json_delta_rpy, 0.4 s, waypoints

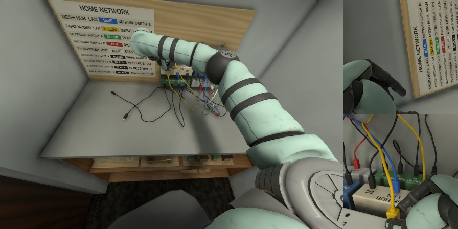R 675 -299 224, 38 -92 -7, -3 7 -100, 1, tips 14 29 104, 13 47 106, 6 38 54. L 621 85 554, 51 52 -68, -71 70 0, 16, tips 13 -19 104, 13 -59 105, 5 -36 62. Base. Head -25 40. Camera 173 -35 497, 55 -32 -78, -41 -91 8

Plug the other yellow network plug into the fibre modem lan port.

{"right": {"position": {"x": 5.6, "y": -3.9, "z": 0.2}, "rotation": {"roll": 0.0, "pitch": -0.1, "yaw": 0.0}, "grip": 0.00, "thumb": {"thumb_x": 2.3, "thumb_y": 27.9, "thumb_z": -14.0}, "index": {"index_x": 6.2, "index_y": -30.0, "index_z": -17.0}, "middle": {"middle_x": 0.0, "middle_y": 0.0, "middle_z": -0.1}}, "left": {"position": {"x": 0.4, "y": 0.1, "z": -0.2}, "rotation": {"roll": 0.1, "pitch": 0.1, "yaw": 0.0}, "thumb": {"thumb_x": -0.2, "thumb_y": -0.1, "thumb_z": 0.1}, "index": {"index_x": -0.4, "index_y": 0.1, "index_z": -0.1}, "middle": {"middle_x": -0.1, "middle_y": -0.1, "middle_z": 0.2}}, "base": {"forward": 0.2, "left": 0.0, "turn_left": 0.0}, "head": {"pan": 0.1, "tilt": 0.0}}
